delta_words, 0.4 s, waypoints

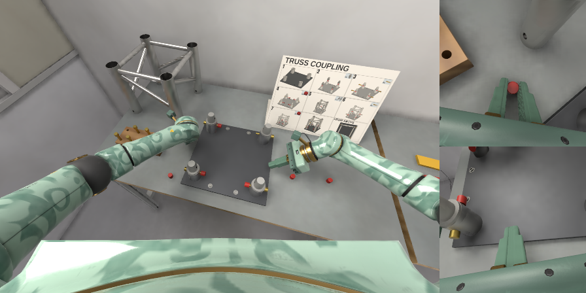R 203 585 295, -73 69 1, 13 12 98, 0. L -166 615 458, -27 82 50, 87 -2 50, 17. Base. Head 0 57. Camera 635, 0 84 54, 100 0 0

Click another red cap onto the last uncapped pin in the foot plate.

R left 2 up 28 away 45 tipaway 9 ccw 3 tipright 1 L right 21 up 53 near 8 tipnear 1 ccw 1 tipright 8 close 17 B500500500
